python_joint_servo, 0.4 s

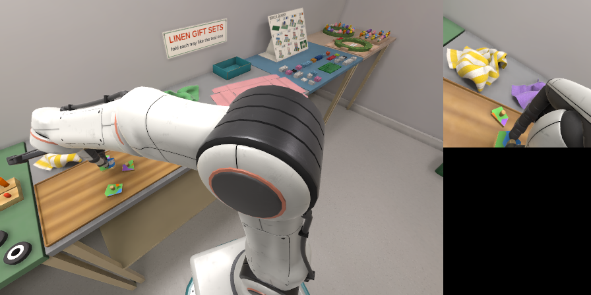R joints -48 7 105 -51 48 50, 526 394 85, 6 1 -100, 99 14 6, 0, tips 21 51 176, 23 79 178, 9 64 89, -14 60 80, -31 60 72. Torso joints 357. Base. Camera 16 133 583, 64 -21 -74, -31 -95 0
arm.servo_j([-0.830, 0.114, 1.840, -0.898, 0.840, 0.881])
arm.gripper.move(0.000)
arm.move_thumb(0.021, 0.051, 0.176)
arm.move_index(0.023, 0.079, 0.178)
arm.move_middle(0.009, 0.064, 0.089)
arm.move_ring(-0.014, 0.060, 0.080)
arm.move_little(-0.031, 0.060, 0.072)
torso.move(0.357)
base.move(0.000, 0.000, 0.000)

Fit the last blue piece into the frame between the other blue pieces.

arm.servo_j([-0.585, 0.012, 1.959, -0.392, 0.555, 0.205])
arm.move_thumb(0.022, 0.061, 0.173)
arm.move_index(0.025, 0.069, 0.175)
arm.move_middle(0.009, 0.064, 0.090)
arm.move_ring(-0.014, 0.061, 0.079)
arm.move_little(-0.031, 0.059, 0.073)
